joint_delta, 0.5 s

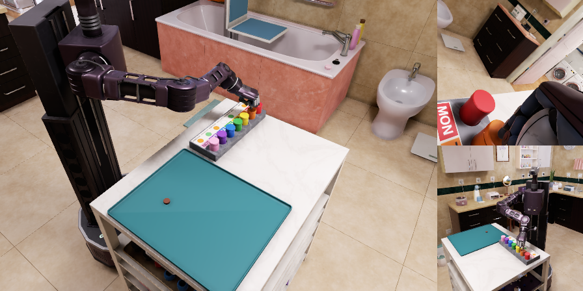R joints 88 12 -101 85 -140 68 -94, 603 59 82, 18 1 -98, 98 4 18, 0, tips 18 37 68, 15 38 104, 5 37 62, -8 34 55, -19 33 50. Torso joints 619. Base. Camera 559 -996 823, -6 74 -67, 100 9 1

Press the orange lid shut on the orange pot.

R481493490481486485505500t500501500i499504502m500500500r500500500l500500500 B500500500
